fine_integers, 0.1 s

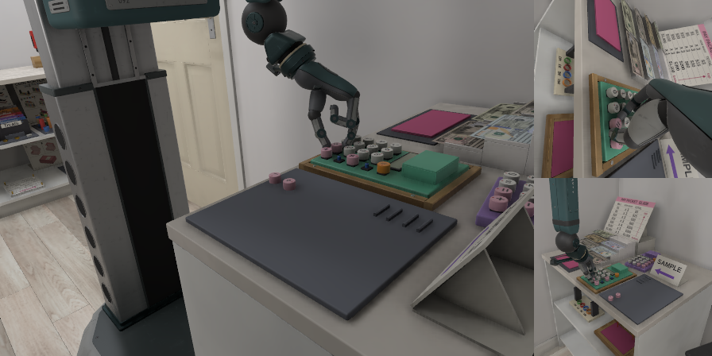R 468 166 817, 22 -22 -95, 71 71 0, 9, tips 15 30 124, 15 64 125, 7 45 63. Camera 880 -347 1041, -70 59 -40, 67 74 -7
46823,16598,81700,10887,26271,-1747,906,1496,3013,12370,1542,6359,12474,691,4477,6261

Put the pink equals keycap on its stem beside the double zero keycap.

46873,16597,82240,10877,26287,-1725,905,1505,2953,12366,1546,6301,12464,686,4433,6285
